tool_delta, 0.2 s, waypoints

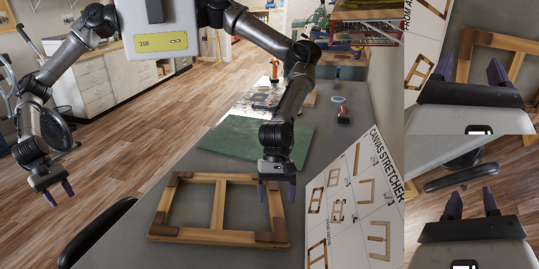R -476 515 573, 43 83 -35, -63 0 -77, 43. L 166 503 513, -6 88 -47, -99 0 14, 70. Camera 615, -4 49 87, 100 8 0

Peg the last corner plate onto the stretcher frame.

R500501500500500500500 L497503492500500500500
